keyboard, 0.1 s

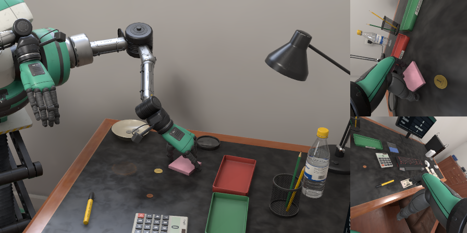R -314 712 1386, 0 100 0, 55 0 -84, 96, tips 15 -12 123, 21 106 124, 4 106 125, -13 107 122, -28 104 102. L 71 972 1572, 20 93 32, -84 0 54, 61, tips 15 5 124, 15 -98 125, 6 -43 74, -10 -40 66, -21 -39 60. Camera 986, 2 46 89, 100 -4 0

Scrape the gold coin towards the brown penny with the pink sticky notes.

L> f1 x1
